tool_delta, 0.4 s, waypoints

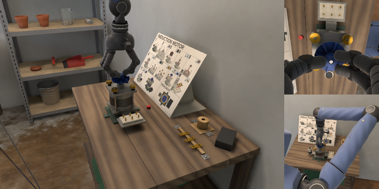R -87 358 838, -4 100 1, -92 -3 -39, 14, tips 0 -22 160, 15 13 160, -15 17 160. Base. Camera 542, 0 47 88, 100 0 0

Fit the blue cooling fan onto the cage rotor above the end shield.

R500499511502501500486t500503499i500498498m500495498 B500500501
